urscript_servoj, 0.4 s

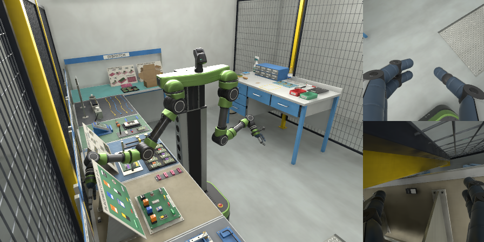R joints 80 39 71 56 -79 110, 335 -864 938, 36 -20 -91, -92 10 -38, 126, tips 0 -75 146, 12 74 147, -12 74 147. L joints 99 -17 123 52 -108 44, 169 552 809, 33 51 -79, 78 -62 -6, 35, tips 0 26 146, 12 -25 147, -12 -25 146. Torso joints 556. Base. Camera 1425 -790 1866, -82 37 -43, 43 90 -5
servoj([1.3883, 0.6820, 1.2469, 0.9725, -1.3769, 1.9228]) # right
rq_move(0) # right
set_thumb([0.000, -0.075, 0.146]) # right
set_index([0.012, 0.074, 0.147]) # right
set_middle([-0.012, 0.074, 0.147]) # right
servoj([1.7305, -0.2922, 2.1536, 0.9092, -1.8871, 0.7730]) # left
rq_move(185) # left
set_thumb([0.000, 0.026, 0.146]) # left
set_index([0.012, -0.025, 0.147]) # left
set_middle([-0.012, -0.025, 0.146]) # left
set_torso([0.556])
set_base([0.000, 0.000, 0.0000])

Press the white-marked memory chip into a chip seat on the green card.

servoj([1.3887, 0.6778, 1.2419, 1.0284, -1.3349, 1.9427]) # right
rq_move(184) # left
set_thumb([0.000, 0.026, 0.145]) # left
set_index([0.012, -0.026, 0.146]) # left
